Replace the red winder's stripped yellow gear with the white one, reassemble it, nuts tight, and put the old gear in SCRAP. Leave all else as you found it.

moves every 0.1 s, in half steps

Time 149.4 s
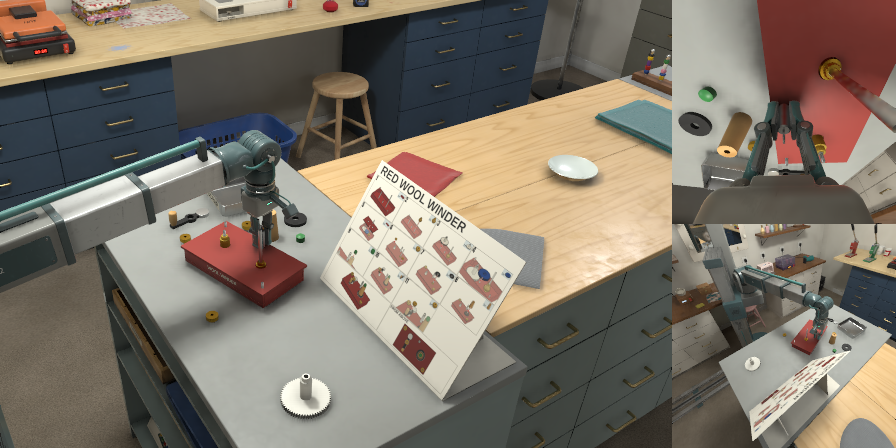C534 R465731575500600500437500423013e445676559

R500484500
R500466500
R498446499
R500414500
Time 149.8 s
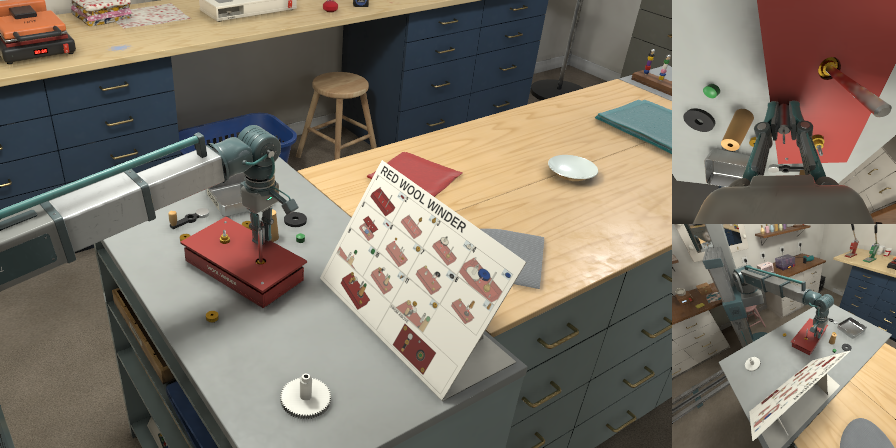C534 R465727575500600501437501423013e445672559

R500392500
R500386500
R498400499
R498426499
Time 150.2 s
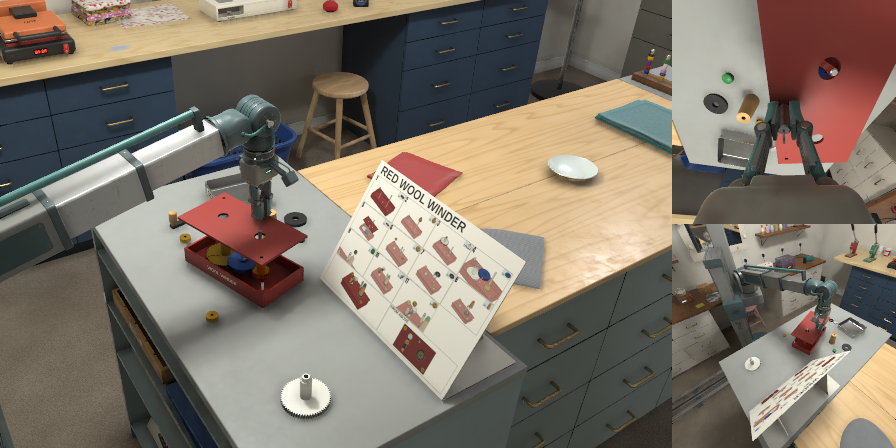C534 R465709575500600501437501423013e445657559

R500448500
R500472500
hold
hold
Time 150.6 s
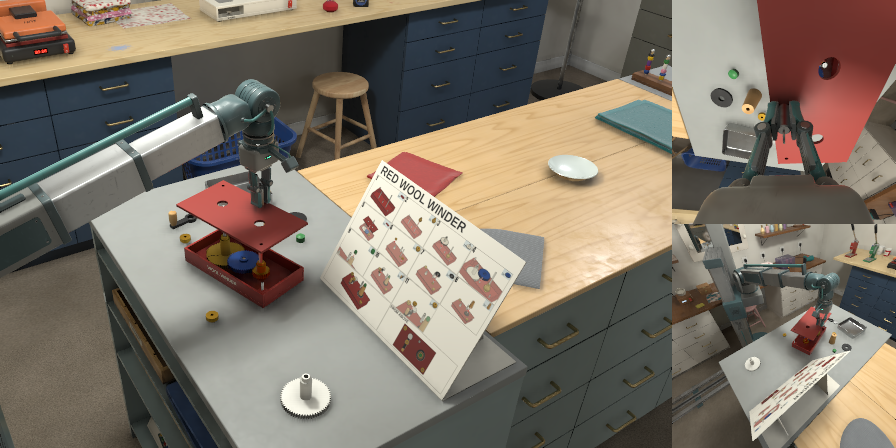C534 R465703575500600501437501423013e446651560

hold
R500498500499500502500
hold
hold
R502490494499496502500
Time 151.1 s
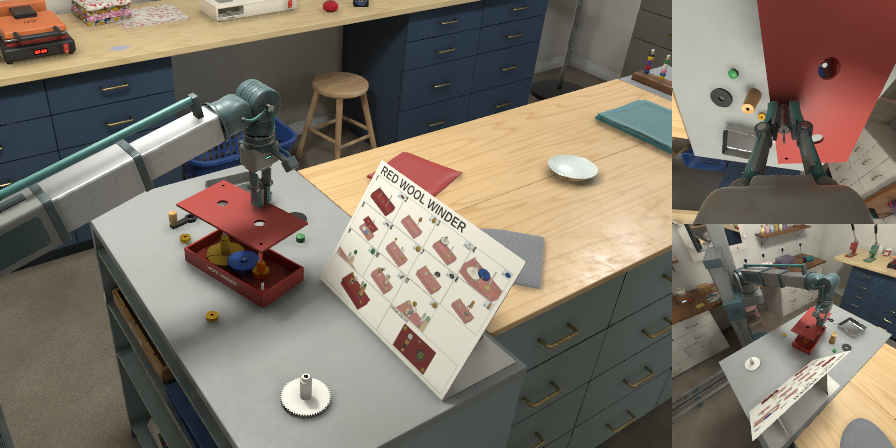C534 R465703575500600500437500423013e446651560

R503482485499492502500
R509478464499480502500
R515482439500468500500
R524494406500450500500
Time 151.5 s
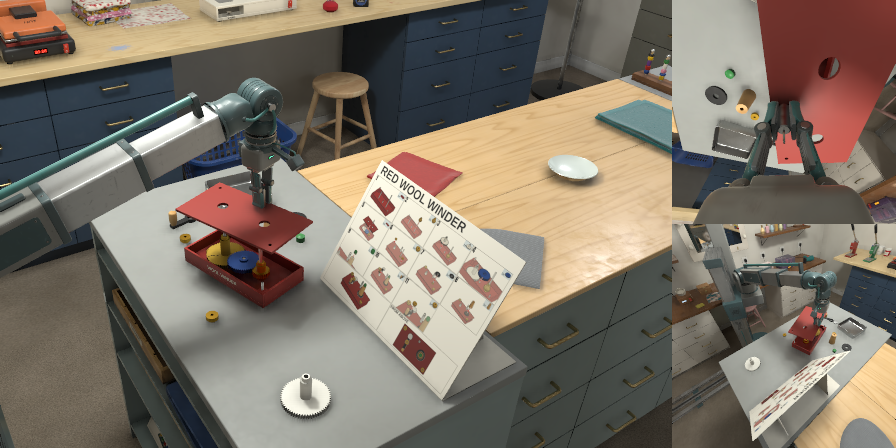C534 R466700569500600500447500415013e447649556

R528506380500436500500
R535522364499428502500
R534536362497426500500
R533552366497428500500
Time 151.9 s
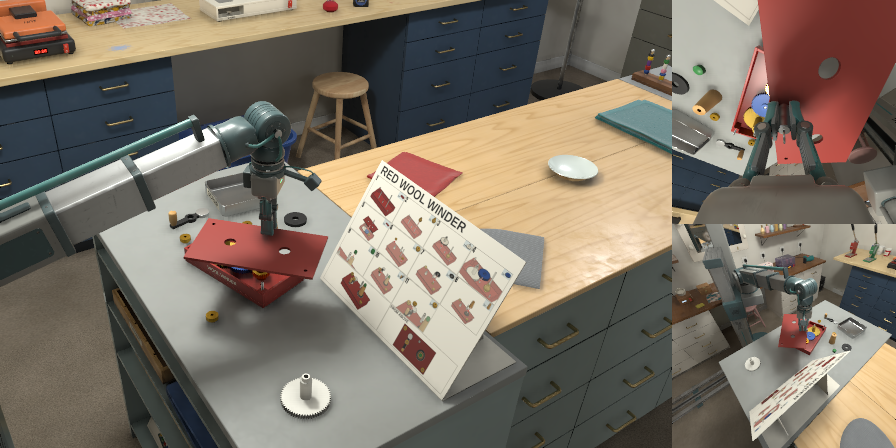C534 R472704547500600500486500401013e451652537

R531568372498432499500
R529584382500436500500
R527596396500442500500
R521606414497454500500
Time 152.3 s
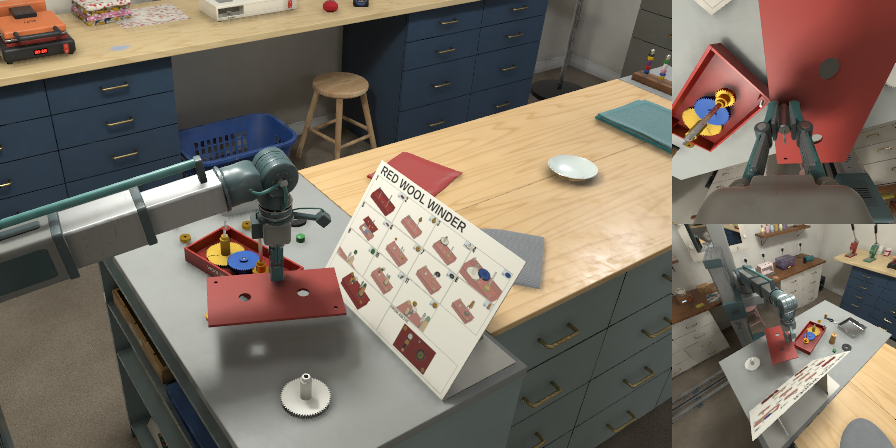C534 R477719527500600501523501403013e454663518

R516610435497466500500
R511602458497478500500
R505588476498488499500
R503564490
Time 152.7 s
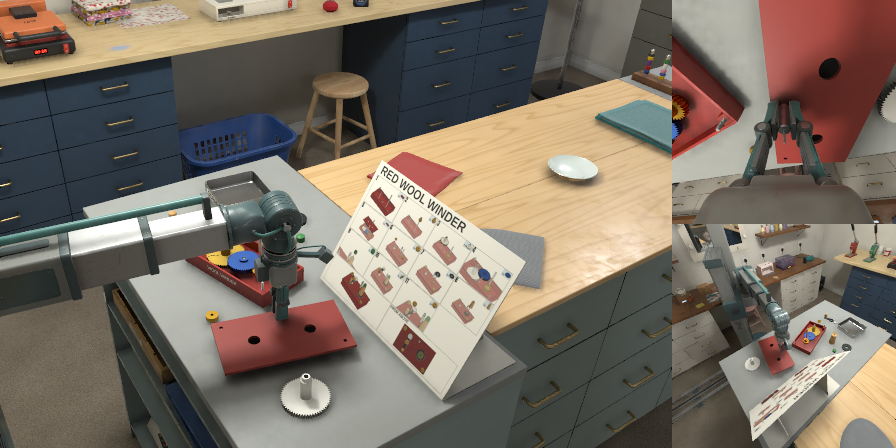C534 R479736520499600500535501406013e456679511

R500544497498498499500
R500526500
R500518500500500500514
hold
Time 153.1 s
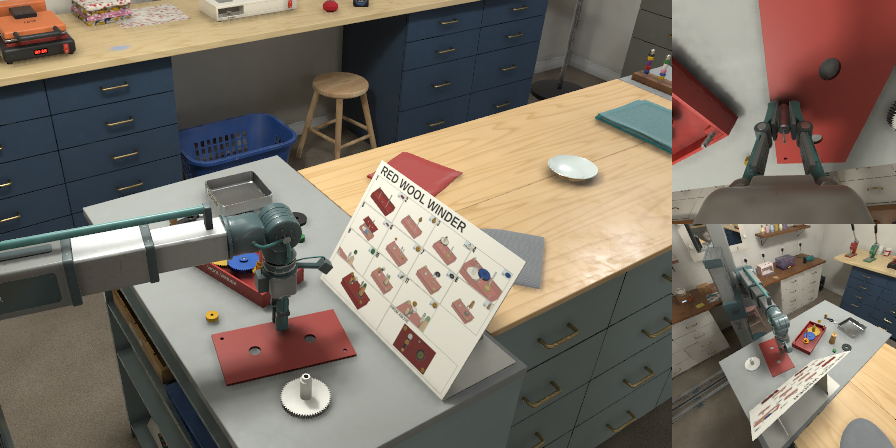C534 R479741520500600500535500406013e456684511

hold
hold
hold
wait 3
R499488502
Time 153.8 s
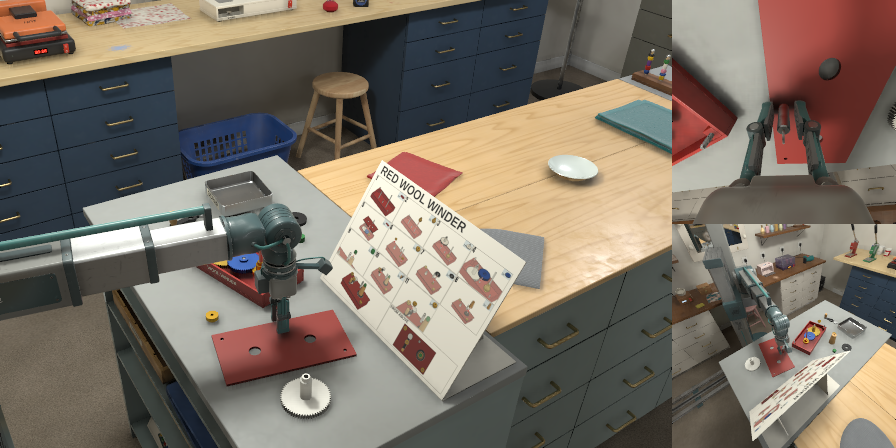C534 R479741520500600500535500406027e456684511

R500472500
R500450500
R500434500
R500424500
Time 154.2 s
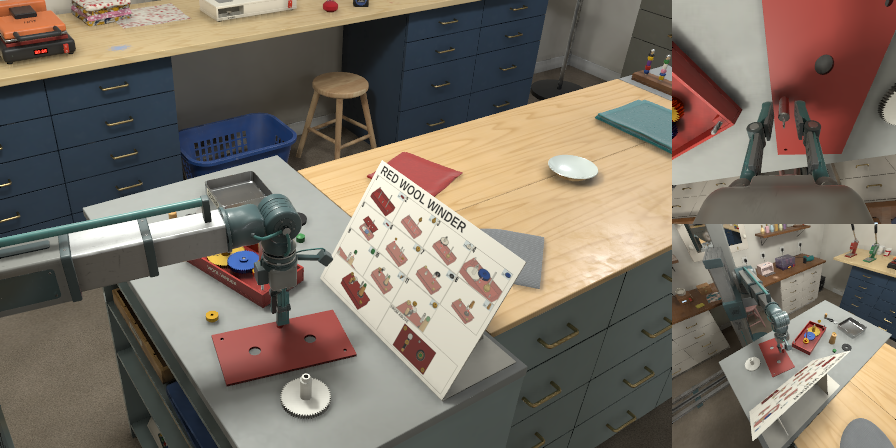C534 R479734520500600500535500406027e456679511

R498420503500498500505
R491422516500496500500
R482424534500494500500
R471428560500488500500
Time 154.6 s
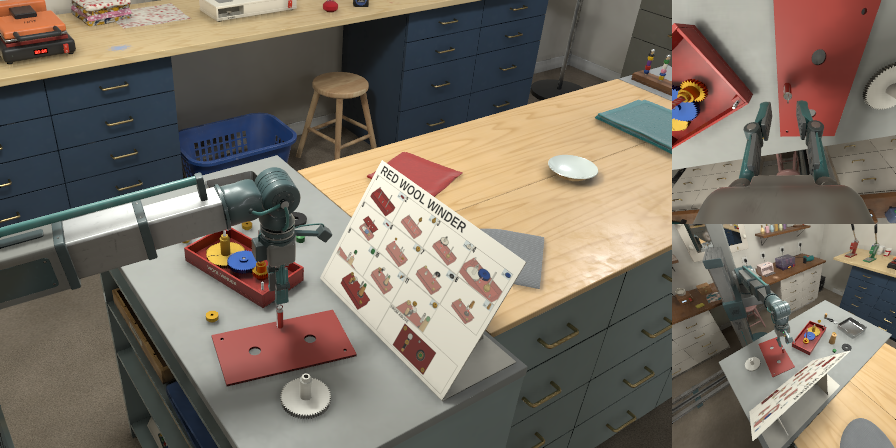C534 R478721522500600500537500407032e455667513

R460432582500484500500
R449436601500478500500
R443442612500476500500
R437450620500474500500
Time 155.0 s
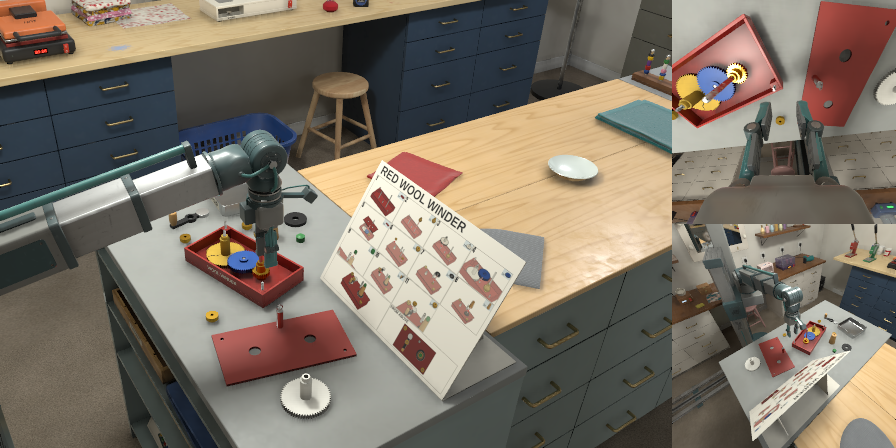C534 R470710538500600500547500412032e448658526

R438458623500474500500
R440468620500476500500
R444478610500478500500
R456492587502482501500
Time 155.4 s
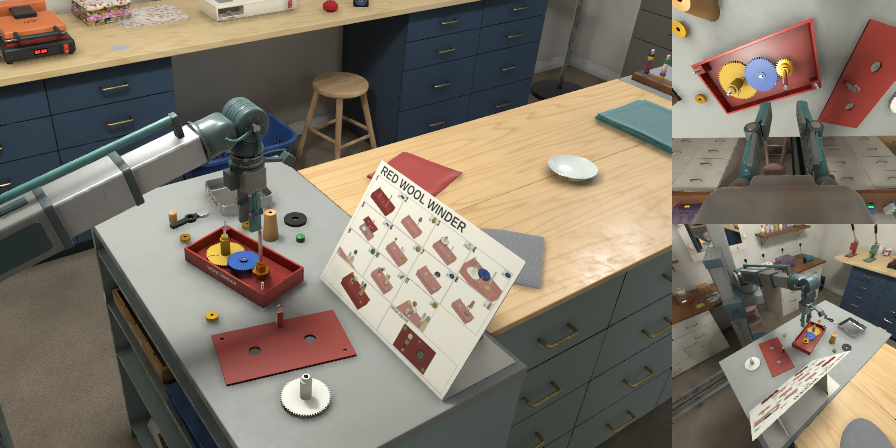C534 R460704558501600500559499419032e440652544

R467502562502488501500
R481510536502492501500
R490512520
R497510508
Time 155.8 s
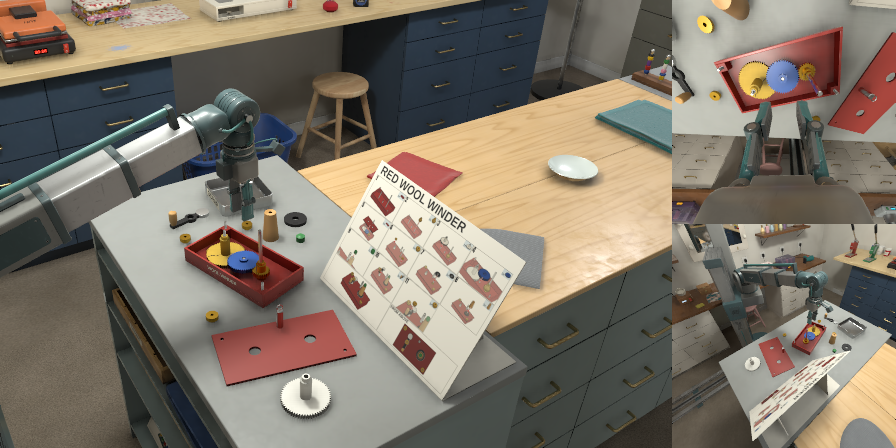C534 R455705566500600500564500423032e436653551

hold
hold
hold
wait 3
R500510500
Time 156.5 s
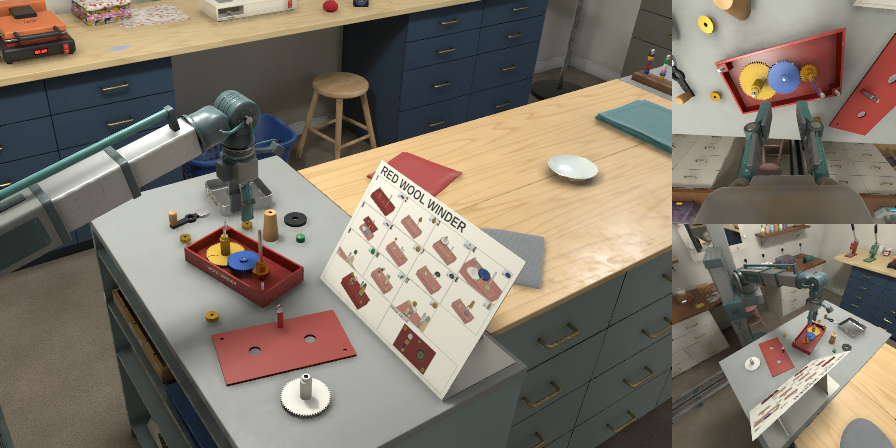C534 R455705566500600500564500423032e436654551

R500522500
R500544500
R500564500
R500588500
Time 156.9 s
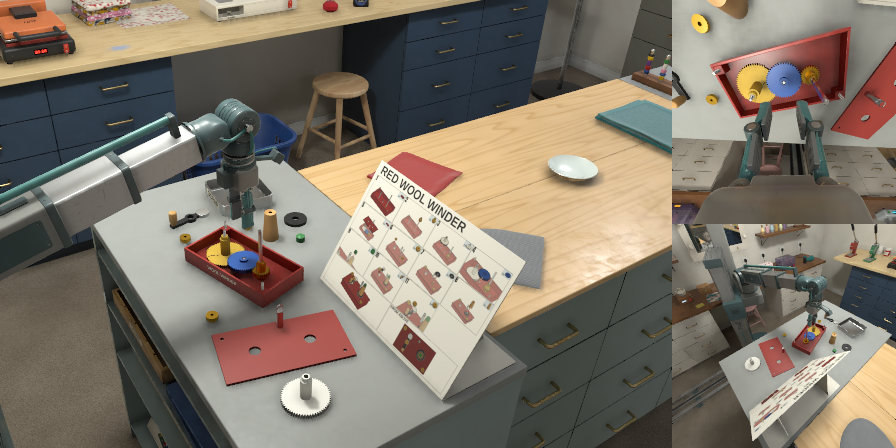C534 R455711566500600500564500423032e436659551

R500606500
R500604500
R500592500
R500566500
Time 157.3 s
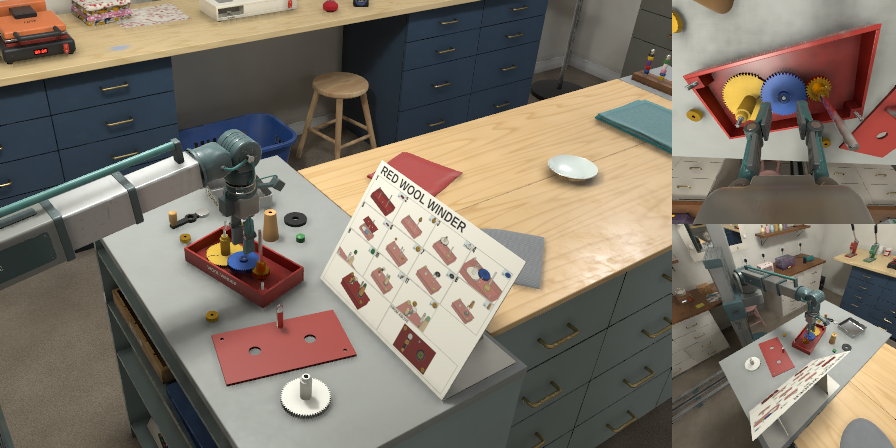C534 R455728566500600500564500423032e436673550

R500546500
R500526500
R498516499
R500508500
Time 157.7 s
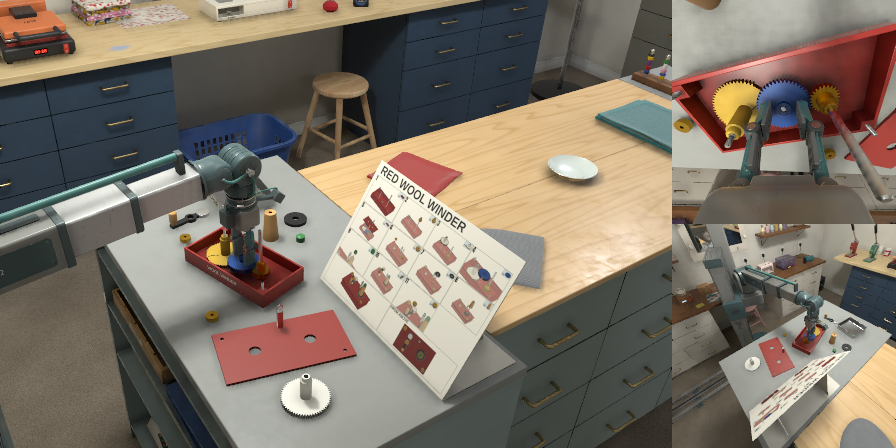C534 R455735566500600500564500423032e436679550

hold
hold
R500500500500500500477
hold
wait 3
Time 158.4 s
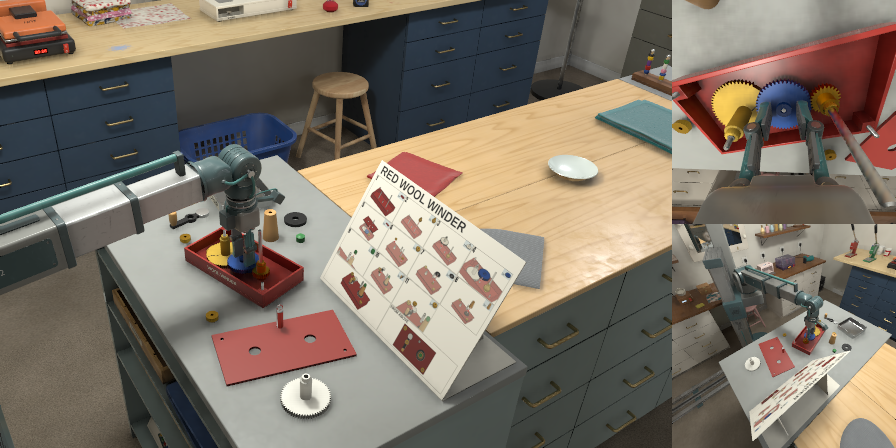C534 R455735566500600500564500423032e436679550

hold
hold
hold
hold
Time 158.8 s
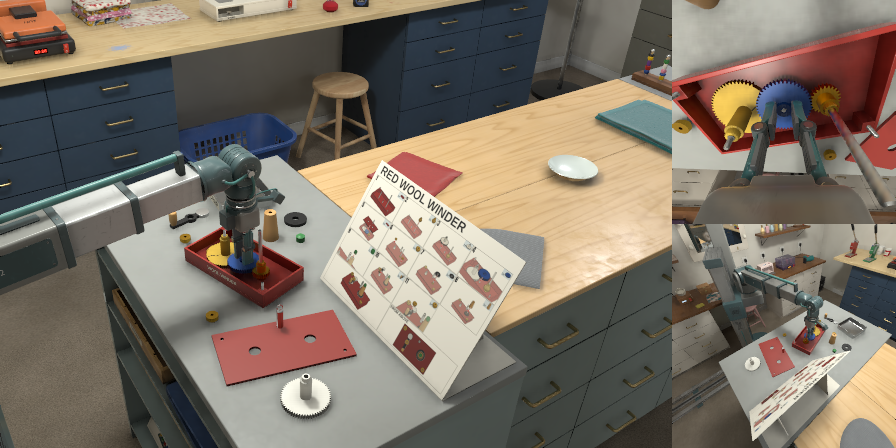C534 R455735566500600500564500423019e436679550

hold
hold
hold
R500488500
